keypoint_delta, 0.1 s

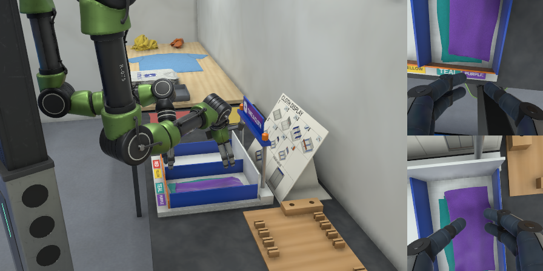R 68 646 1230, 23 97 2, 17 -2 -99, 25, tips 0 -22 145, 12 21 147, -12 21 147. L -126 628 1192, 0 100 2, 18 2 -98, 25, tips 0 21 145, 12 -21 147, -12 -20 147. Base. Camera 795, -1 41 91, 100 2 0

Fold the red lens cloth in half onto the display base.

R500483502499499503500499494t500499500i500501500m500500500 L500500500501500496499500505t500500500i500500500m500499500 B500500500
